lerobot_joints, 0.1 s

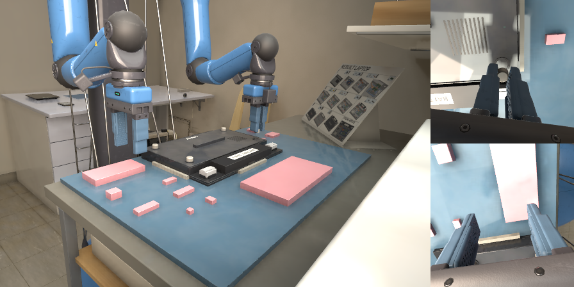R joints 5 -9 123 0 -114 -96, 362 -241 84, 0 0 -100, -100 -1 0, 60. L joints -11 2 110 0 -112 -3, 434 145 76, 1 0 -100, 25 97 1, 14. Torso joints 750. Base. Camera 879 -573 277, -62 73 -30, 75 66 5
{"right_j1.pos": 5.1, "right_j2.pos": -9.2, "right_j3.pos": 123.4, "right_j4.pos": 0.0, "right_j5.pos": -114.3, "right_j6.pos": -95.8, "right_grip.pos": 64, "left_j1.pos": -11.4, "left_j2.pos": 2.4, "left_j3.pos": 109.8, "left_j4.pos": -0.3, "left_j5.pos": -111.9, "left_j6.pos": -2.9, "left_grip.pos": 15, "t1.pos": 750.5, "forward.pos": 0.0, "left.pos": 0.0, "turn_left.pos": 0.0}

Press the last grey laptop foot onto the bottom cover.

{"right_j1.pos": 5.1, "right_j2.pos": -9.2, "right_j3.pos": 123.4, "right_j4.pos": 0.0, "right_j5.pos": -114.3, "right_j6.pos": -95.8, "right_grip.pos": 64, "left_j1.pos": -11.6, "left_j2.pos": 2.2, "left_j3.pos": 110.1, "left_j4.pos": -0.2, "left_j5.pos": -112.2, "left_j6.pos": -2.7, "left_grip.pos": 0, "t1.pos": 750.5, "forward.pos": 0.0, "left.pos": 0.1, "turn_left.pos": 0.0}
